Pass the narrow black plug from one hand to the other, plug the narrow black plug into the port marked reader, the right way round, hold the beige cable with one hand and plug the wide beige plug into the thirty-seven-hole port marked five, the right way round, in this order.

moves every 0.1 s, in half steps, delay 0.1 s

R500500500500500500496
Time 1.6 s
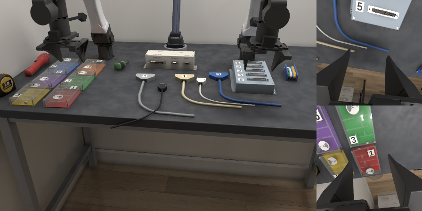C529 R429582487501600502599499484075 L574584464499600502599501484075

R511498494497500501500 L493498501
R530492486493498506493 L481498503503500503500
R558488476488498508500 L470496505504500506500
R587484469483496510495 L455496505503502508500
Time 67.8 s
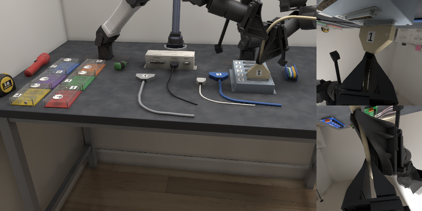C529 R584564481595531490511499599008 L577586482421539453552503414010

L512648652
L530650642589494463500
L549656631584494455500
L567662619581494447500
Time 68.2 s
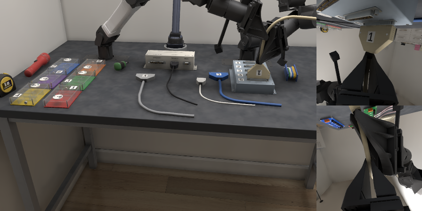C529 R584564482595531490511498599008 L578587482421540452553502415010

L582666606576494438500
L594666591570492432500
L603664580565490427500
L601662575563490427500
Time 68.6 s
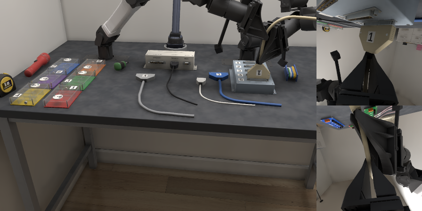C529 R584564482595531490511499599008 L578587481421539454551502414010

R498562490 L592660575
L577656586565490432500
L559652598570492440500
L542644608574492448500
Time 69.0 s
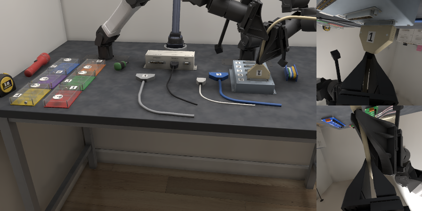C529 R584564481594531489512499599008 L578587481420539455551504414010

L525642621579492455500
L514640634586494460500
L506640648590494466500
L509642651591494469500
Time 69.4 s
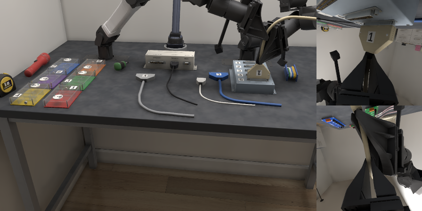C529 R584564481594531489512499599008 L577586481421539453552504415010

L515648651592494467500
L531650643588494461500
L551656632585494453500
L570660618580494444500
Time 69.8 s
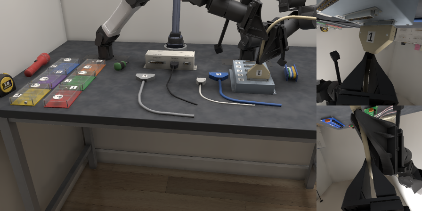C529 R584564482595531490511499599008 L578587482421539452553503415010

L584664606576494438500
L596666592570492432500
L603664580565490427500
L600662576564490425500
